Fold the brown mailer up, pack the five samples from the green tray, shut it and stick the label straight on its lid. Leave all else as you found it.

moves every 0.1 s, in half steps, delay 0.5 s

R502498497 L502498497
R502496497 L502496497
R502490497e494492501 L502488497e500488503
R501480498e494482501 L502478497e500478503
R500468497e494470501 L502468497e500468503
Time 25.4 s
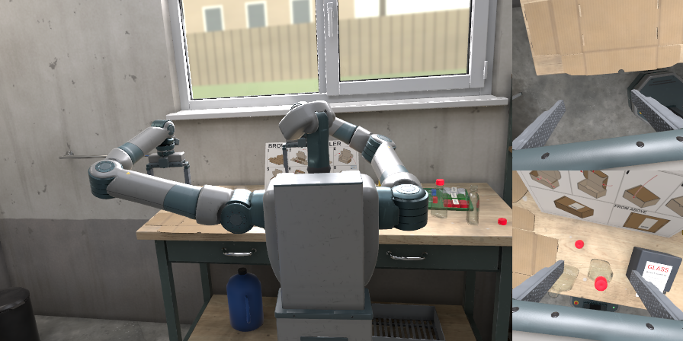C515 R538630690500600500599500485128e605598650 L407633659500600500599500485128e376588583

R501458496e494460501 L502458497e502458501
R502448497e496452499 L501448496e502448501
R502436497e493442500 L500436497e504436501
R502432497e493440500 L501432498e504432501
R502436497e493442500 L501436498e503436502
R502442497e494444501 L502440497e503440502
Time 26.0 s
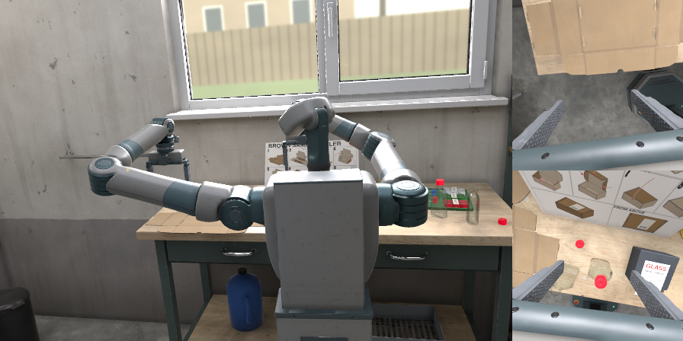C515 R538626690500600500599500485128e605594650 L407629659500600500599500485128e376584583

R501446498e494448501 L502446497e500446503
R501442498e494444501 L502442497e500442503
R502440497e494442501 L502440497e500440503
R502438497e496440499 L501436496e502436501
R502442497e497444500 L501440496e502440501
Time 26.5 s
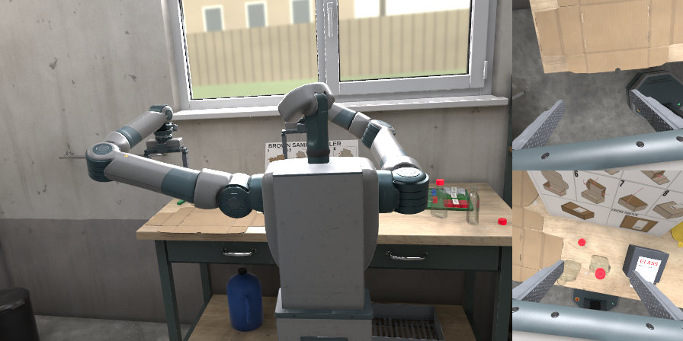C515 R538614690500600500599500485128e604583650 L407617659500600500599500485128e377572583

R502444497e497446500 L502442497e500442503
R502442497e496444502 L501442498e500440503
R501440496e494442501 L501440498e500438503
R501438496e494440501 L502436497e502436501
R501436496e494440501 L502436497e503436502
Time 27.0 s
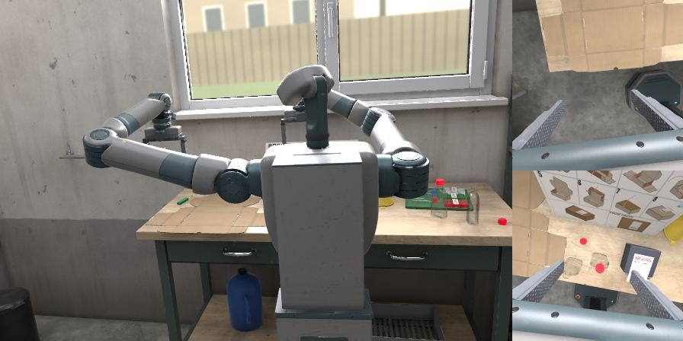C515 R538604690500600500599500485128e604573650 L407606659500600500599500485128e377563583

R502440497e494442501 L502438497e502438501
R502440497e494442501 L502440497e502438501
R502440497e494442501 L502440497e502438501
R502440497e494442501 L501440496e502440501
R502444497e494446501 L501442496e500444503
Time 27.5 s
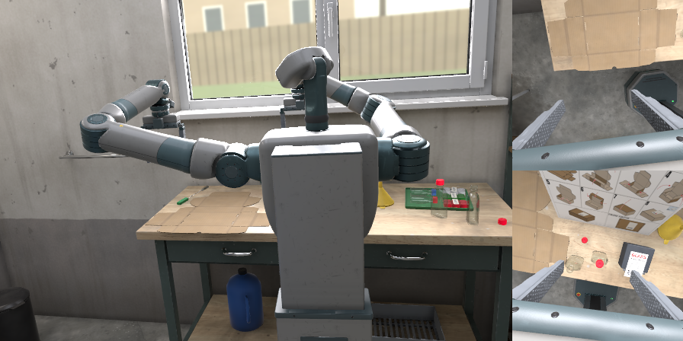C515 R538591690500600500599500485128e605559650 L407594659500600500599500485128e377549583

R502442497e494444501 L501442496e500442503
R502442497e494444501 L502440497e500440503
R502438497e494440501 L502438497e502436504
R502440497e494442501 L502438497e502436504
R502438497e494440501 L502438497e503436502
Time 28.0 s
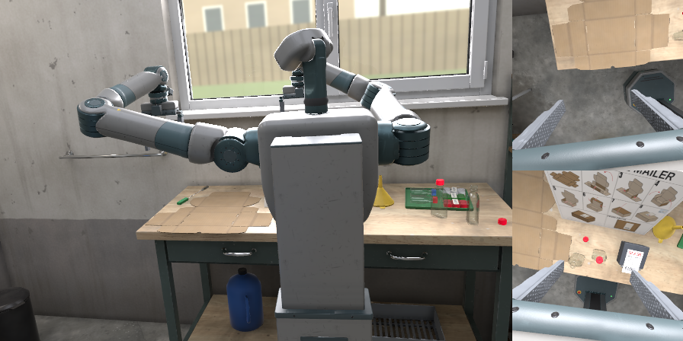C515 R538579690500600500599500485128e605548650 L407582659500600500599500485128e377538583

R502442497e494444501 L502442497e502440501
R502448497e497448500 L502448497e500446503
R502456497e499454502 L502456497e498454503
R502466497e499464502 L502466497e499464504
R502478497 L502476497e500474503
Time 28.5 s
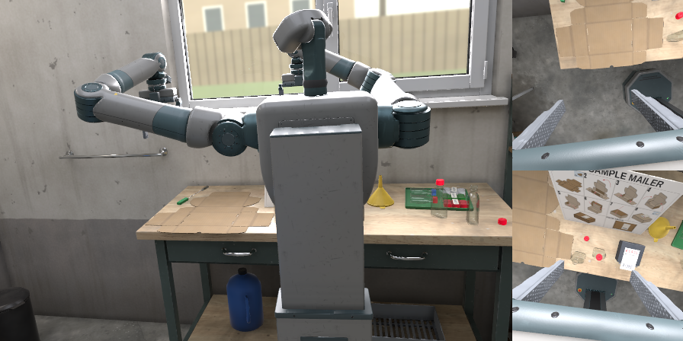C515 R538569690500600500599500485128e605539650 L407572659500600500599500485128e377529583

hold
hold
hold
hold
hold
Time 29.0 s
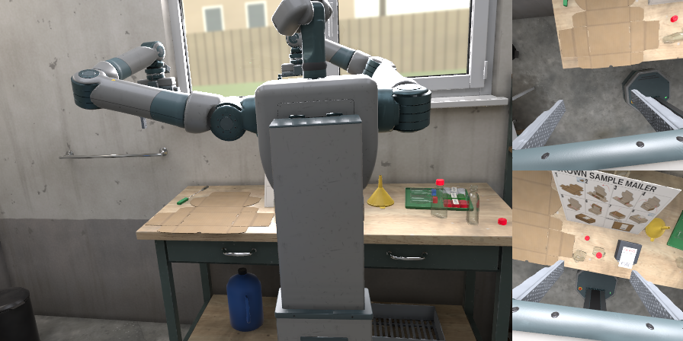C515 R538560690500600500599500485128e605529650 L407563659500600500599500485128e376519583

B500501500
B500505500
L501498496 B501511499
B501518499
B501523499
B501528498
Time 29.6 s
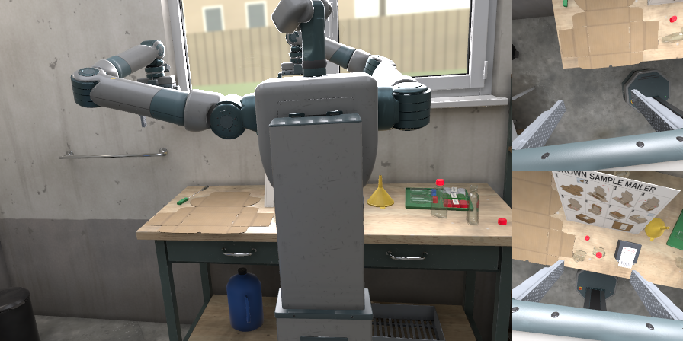C515 R538559690500600500599500485128e605527650 L407562659500600500599500485128e376518583

B502534498
B502539498
B502543497
B502546497
B502550497
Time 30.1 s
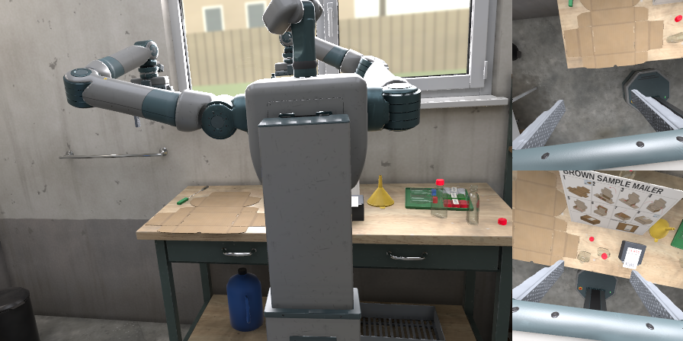C515 R529559692500600500599500485128e595527652 L397562661500600500599500485128e366518585

B503553497
B503556496
B503558496
B503560496
B503560497
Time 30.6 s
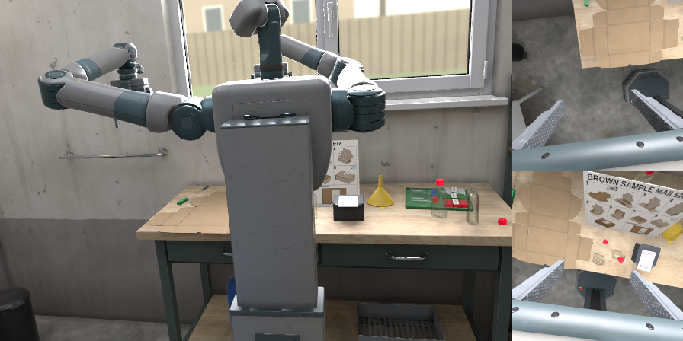C515 R507559697500600500599500484128e572527656 L375562667500600500599500484128e343518592

B503560497
B503560496
B503560496
R502498497 B502558496
B502555497
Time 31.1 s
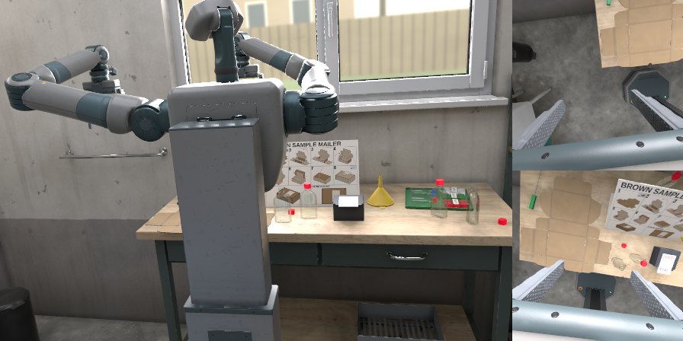C515 R477559704500600500598500483128e543527662 L345562676500600500598500483128e312518601

B503553497
B503550497
B502546497
B502542497
B502538498
